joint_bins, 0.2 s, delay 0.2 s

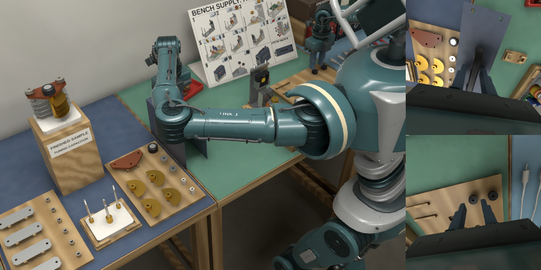R joints 80 51 -91 85 -95 81 -146, 512 -308 46, 0 0 -100, 0 -100 0, 34. L joints 92 57 -88 89 91 -94 33, 500 332 156, 0 0 -100, 0 -100 0, 30. Torso joints 436. Base. Camera -458 839 1001, 63 -40 -67, -57 -82 -4

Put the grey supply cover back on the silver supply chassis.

128 128 128 128 128 128 128 79 128 128 128 128 128 128 128 1 128 128 128 128
